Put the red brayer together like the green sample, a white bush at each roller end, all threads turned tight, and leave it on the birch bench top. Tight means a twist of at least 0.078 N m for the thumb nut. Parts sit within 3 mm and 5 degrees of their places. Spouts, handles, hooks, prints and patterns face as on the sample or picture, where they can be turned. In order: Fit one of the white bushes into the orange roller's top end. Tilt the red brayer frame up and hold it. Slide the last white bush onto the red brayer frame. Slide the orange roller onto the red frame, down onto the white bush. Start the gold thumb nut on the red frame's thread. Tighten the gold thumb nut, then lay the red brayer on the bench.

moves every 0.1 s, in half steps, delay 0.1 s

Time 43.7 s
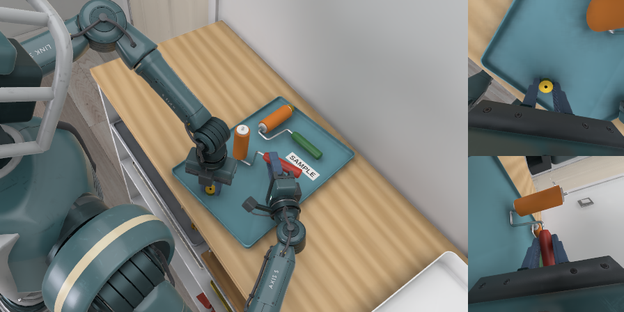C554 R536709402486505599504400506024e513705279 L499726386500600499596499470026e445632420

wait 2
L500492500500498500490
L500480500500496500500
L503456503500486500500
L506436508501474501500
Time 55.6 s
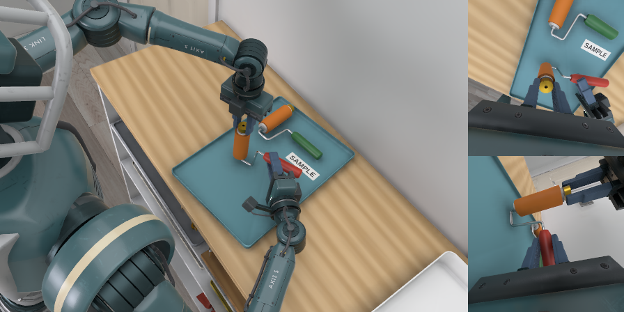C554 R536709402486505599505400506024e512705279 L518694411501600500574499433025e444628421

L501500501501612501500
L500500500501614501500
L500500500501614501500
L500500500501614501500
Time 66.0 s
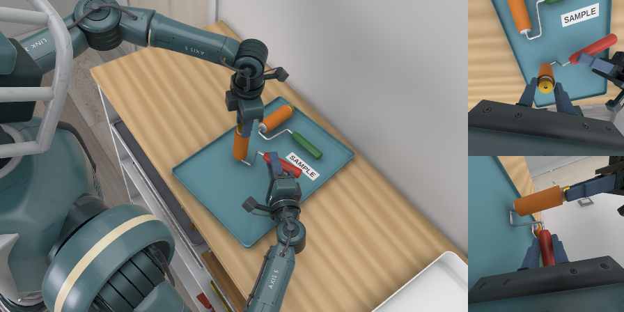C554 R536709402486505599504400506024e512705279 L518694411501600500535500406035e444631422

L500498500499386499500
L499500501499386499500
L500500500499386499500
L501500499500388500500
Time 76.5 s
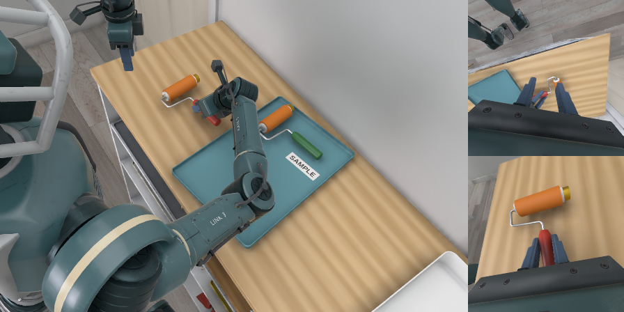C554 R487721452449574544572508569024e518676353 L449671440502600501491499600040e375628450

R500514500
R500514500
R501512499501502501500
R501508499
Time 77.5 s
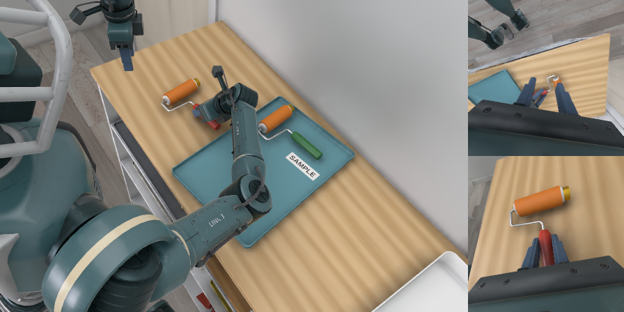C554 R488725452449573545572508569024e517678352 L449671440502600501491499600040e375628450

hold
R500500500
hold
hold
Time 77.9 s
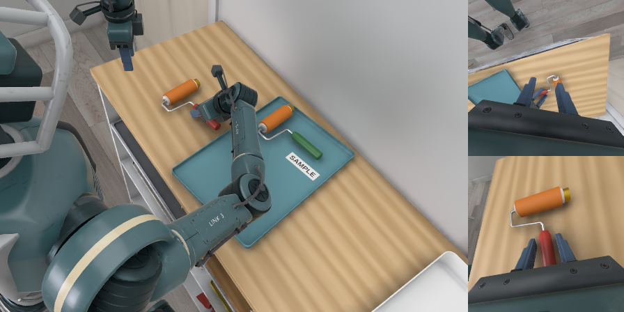C554 R487725452449573545572508569043e517678353 L449671440502600501491499600040e375628450

hold
R500498500
R500490500
R503474497
R508454494
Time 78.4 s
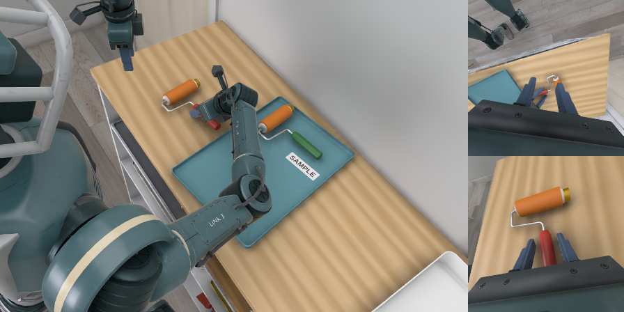C554 R488725452448573545572508569044e517678353 L449671440502600501491499600040e375628450

R513434488
R520418483
R523416477
R526418477
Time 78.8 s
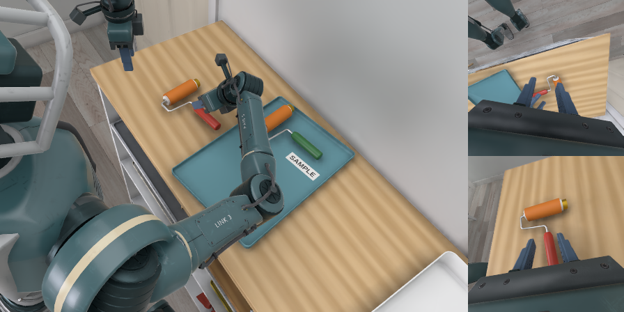C554 R490712450449573545572508569044e523673350 L449671440502600501491499600040e375628450

R522432482
R515452486
R507474493
R503490497
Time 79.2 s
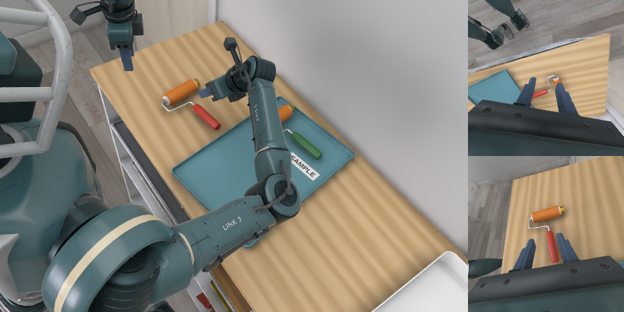C554 R495697446449573545572508569044e529668347 L449671440502600501491499600040e375628450

R500498500
R500500500
hold
hold
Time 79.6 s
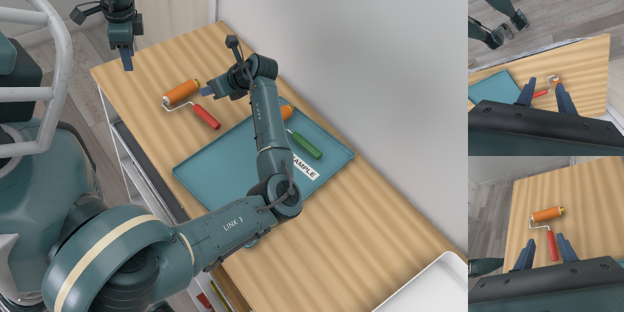C554 R495696445449573545572508569044e529667346 L449671440502600501491499600040e375628450

hold
hold
hold
hold
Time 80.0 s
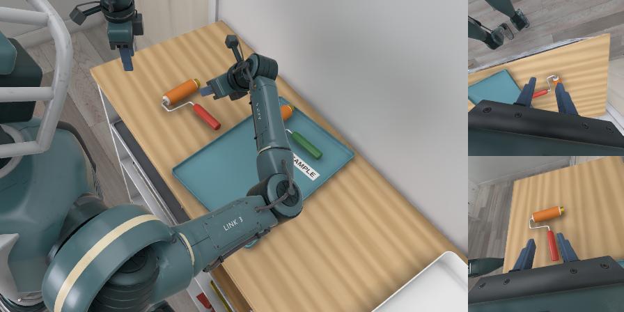C554 R495696445449573545572508569044e529667346 L449671440502600501491499600040e375628450

hold
hold
hold
hold
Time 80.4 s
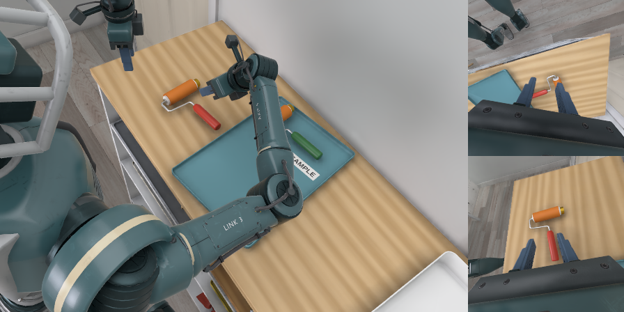C554 R495696445449573545572508569044e529667346 L449671440502600501491499600040e375628450

done
